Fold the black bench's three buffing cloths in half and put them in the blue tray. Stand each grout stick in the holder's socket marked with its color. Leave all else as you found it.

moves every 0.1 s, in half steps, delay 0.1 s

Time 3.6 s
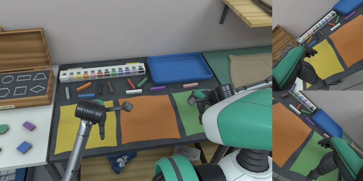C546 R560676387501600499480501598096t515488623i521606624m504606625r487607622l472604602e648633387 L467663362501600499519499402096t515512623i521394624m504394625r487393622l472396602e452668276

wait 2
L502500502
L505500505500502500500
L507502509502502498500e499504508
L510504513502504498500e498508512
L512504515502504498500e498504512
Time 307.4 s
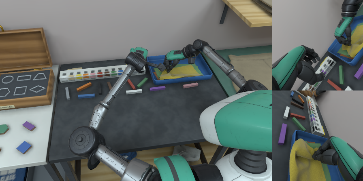C546 R542693469487599504406486532000t514547624i522546624m505550626r488547622l472549609e610654388 L504664446494593537477535409040t515480624i521426625m504425625r487425622l473423609e459659340

R500500500
R500502500
hold
hold
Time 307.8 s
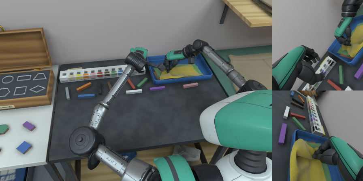C546 R542694469487599504406486532000t514549624i522547625m506551627r488547622l472549609e609654388 L504664446494593537477535409040t515480624i521426625m504425625r487425622l473423609e459659340

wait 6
R500500498
hold
hold
R500500500
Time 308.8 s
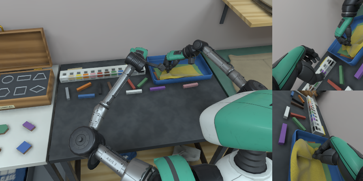C546 R542694469487599504406486532000t514549624i522547625m506551627r488547622l472549609e610654388 L504664446494593537477535409040t515480624i521426625m504425625r487425622l473423609e459659340

hold
hold
R498500500502500502500
R496500501503500506500
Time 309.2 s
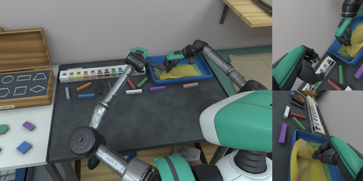C546 R542694469487599504406486532000t514549624i522547625m506551627r488547622l472549609e611654389 L504664446494593537477535409040t515480624i521426625m504425625r487425622l473423609e459659340

R494500499503502508500
R494498499503502508500
R492498501503502508500
R490500501503502510500
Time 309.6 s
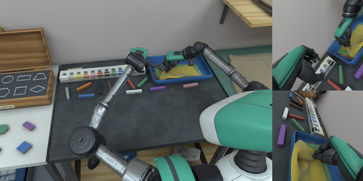C546 R540694470482598507408481533000t514549624i522547625m506551627r488547622l472549609e615657389 L504664446494593537477535409040t515480624i521426625m504425625r487425622l473423609e459659340

R490500499504502512500
R492500501504502512500
R490500501503502510500e516508502
R490500501503502510500e514506502 Le498492498
